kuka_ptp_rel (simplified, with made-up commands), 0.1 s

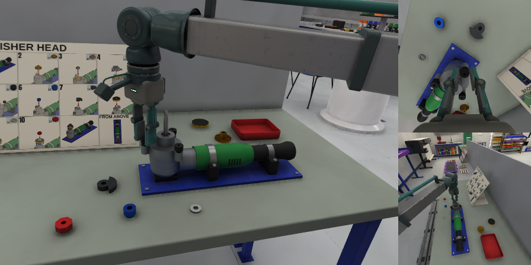R joints 37 91 242 242 0 -91 -74, 808 -562 120, 0 0 -100, 61 -79 0, 23. Torso joints 687. Base. Camera 846 -4 403, -25 -86 -44, -97 25 7

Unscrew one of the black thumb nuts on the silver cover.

PTP_REL {A1 0.01, A2 0.25, A3 0.0, A4 0.0, A5 0.03, A6 -0.23, A7 12.02}
